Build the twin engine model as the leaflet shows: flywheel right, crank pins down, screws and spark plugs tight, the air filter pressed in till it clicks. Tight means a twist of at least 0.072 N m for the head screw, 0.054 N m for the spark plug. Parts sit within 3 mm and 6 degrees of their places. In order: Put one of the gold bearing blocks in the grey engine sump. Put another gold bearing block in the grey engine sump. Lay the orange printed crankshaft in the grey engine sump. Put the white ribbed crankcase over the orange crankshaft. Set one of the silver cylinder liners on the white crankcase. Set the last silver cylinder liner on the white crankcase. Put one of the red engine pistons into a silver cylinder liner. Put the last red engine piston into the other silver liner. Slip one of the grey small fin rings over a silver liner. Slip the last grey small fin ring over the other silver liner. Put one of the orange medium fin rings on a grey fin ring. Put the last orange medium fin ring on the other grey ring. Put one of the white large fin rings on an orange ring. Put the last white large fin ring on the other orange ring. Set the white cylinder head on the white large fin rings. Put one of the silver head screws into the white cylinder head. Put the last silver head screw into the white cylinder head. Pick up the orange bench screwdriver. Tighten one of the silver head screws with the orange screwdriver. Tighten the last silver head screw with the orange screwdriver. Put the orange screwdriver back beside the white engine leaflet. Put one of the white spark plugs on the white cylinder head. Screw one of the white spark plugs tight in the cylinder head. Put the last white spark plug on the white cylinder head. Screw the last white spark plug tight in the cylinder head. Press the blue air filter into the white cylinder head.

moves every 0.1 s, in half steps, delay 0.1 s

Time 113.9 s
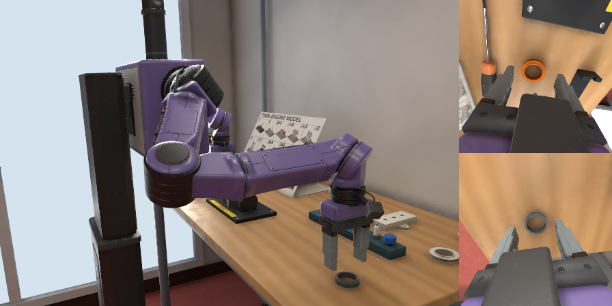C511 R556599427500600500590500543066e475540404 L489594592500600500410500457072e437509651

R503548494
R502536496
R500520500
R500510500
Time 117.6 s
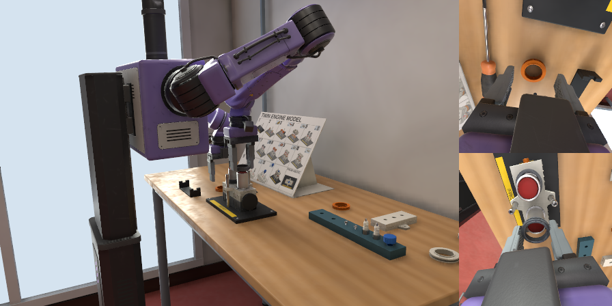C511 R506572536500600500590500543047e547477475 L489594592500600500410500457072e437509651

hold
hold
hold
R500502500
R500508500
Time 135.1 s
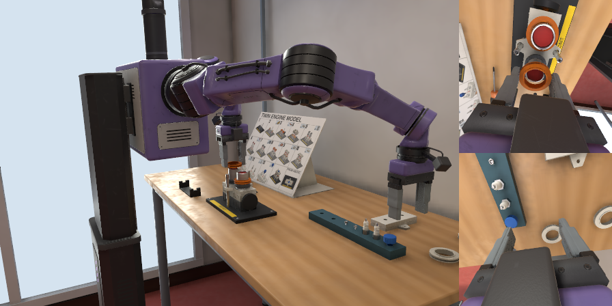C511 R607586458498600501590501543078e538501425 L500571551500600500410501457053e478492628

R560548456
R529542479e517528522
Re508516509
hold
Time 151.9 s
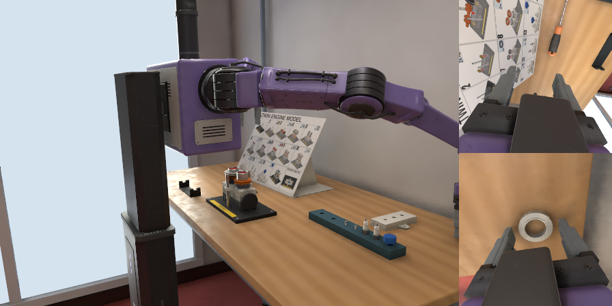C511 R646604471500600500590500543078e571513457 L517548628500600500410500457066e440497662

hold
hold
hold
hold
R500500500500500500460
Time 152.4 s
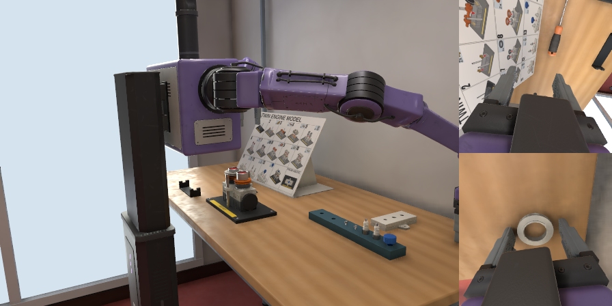C511 R646605471500600500590500543078e571514457 L517548628500600500410500457066e440497662

R500500500500500500460
R500500500500500500460
R500500500500500500490
R498496501500500500490
R492480507500500500490
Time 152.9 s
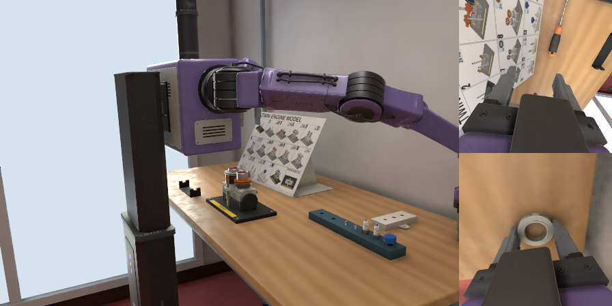C511 R646605471500600500590500543058e571514458 L517548628500600500410500457066e440497662

R479460516
R447452540
R413452566e470440432
R387458584
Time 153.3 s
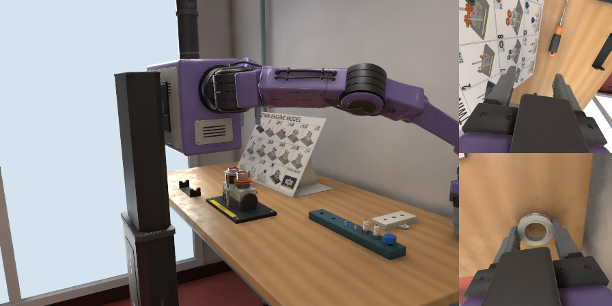C511 R640598476501600500590499543058e569506450 L517548628500600500410500457066e440497662

R377460591
R375460595
R375462595
R375462595e486474483
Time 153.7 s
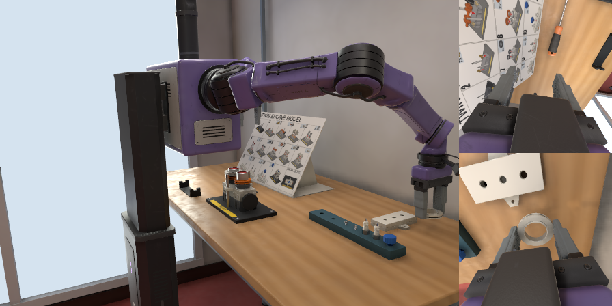C511 R622592490501600500590499543058e563498441 L516548628500600500410500457066e440497662

R374462593e491478492
R374460593
R375460595
R375460595
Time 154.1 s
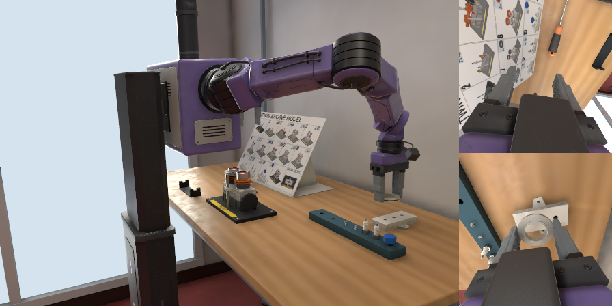C511 R601586506501600500590499543058e562494441 L516548628500600500410500457066e440496662

R375462595e514460540
R374462593e517458555
R374462593e519456565
R374460593e518450580
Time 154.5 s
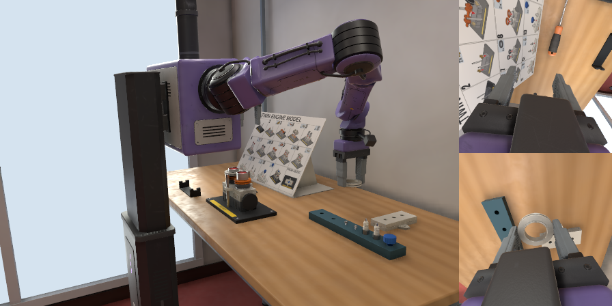C511 R580579522501600500590499543058e565486449 L517548628500600500410500457066e440496662

R374462593e515448595
R375462595e511446607
R376462594e505448613
R384464587e497454610
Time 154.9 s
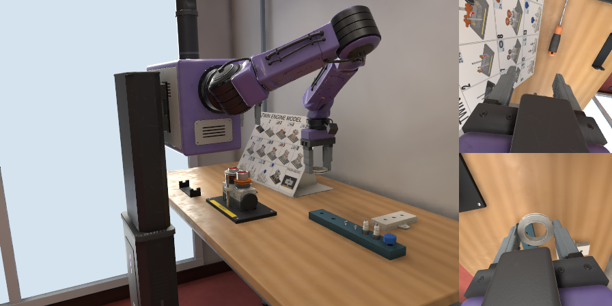C511 R559573537501600500590499543058e567477466 L517548628500600501410500457066e440497662

R394468577e492462602
R415476560
R435482547
R461490529
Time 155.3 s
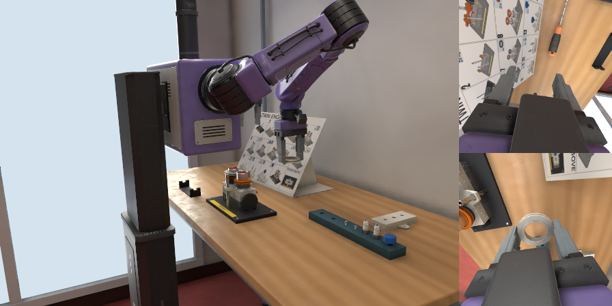C511 R543568549501600499590500543058e565471481 L516548628500600500410500457066e440496662

hold
hold
hold
hold
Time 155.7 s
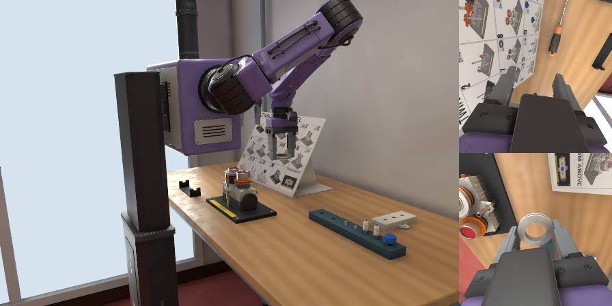C511 R539567552500600500590500543058e565471484 L517548628500600500410500457066e440496662

hold
B496500500
B485500500
B469500500
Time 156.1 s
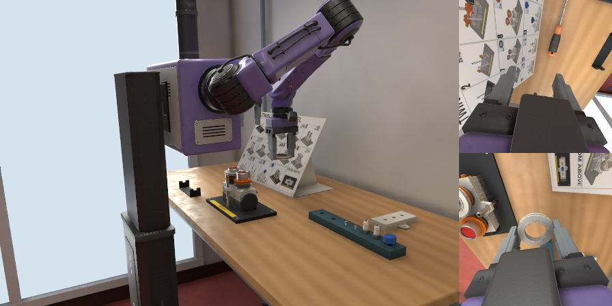C511 R539567552500600500590500543058e563471482 L516549627499600500410500457066e438496661

B455500501
B446500501
B443500501
B447500501
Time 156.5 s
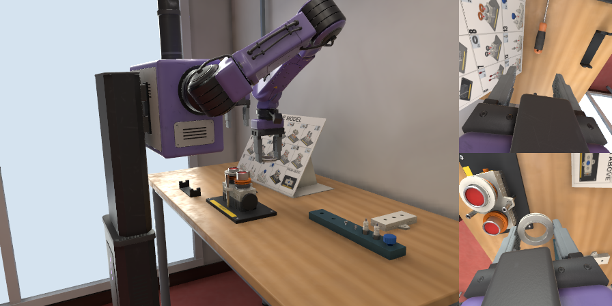C511 R521567543500600500590500543058e544471473 L498548619500600500410500457066e419496651

B457500501
R506502503 B471500501
B486500500
hold
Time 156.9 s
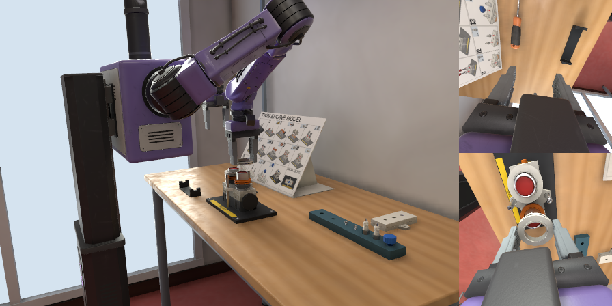C511 R506566536501600500590499544058e532471468 L483548611500600501410500456066e407497645

hold
hold
hold
hold
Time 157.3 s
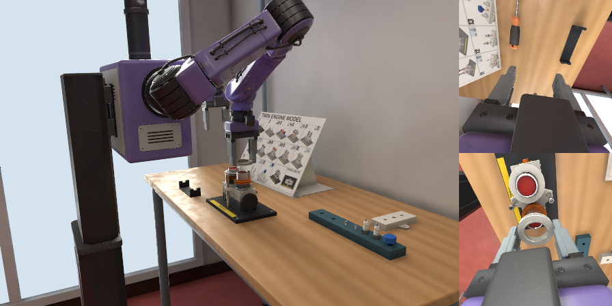C511 R507567536500600500590500544058e532471468 L484549612499600500410500457066e407497645

hold
hold
hold
R500488500
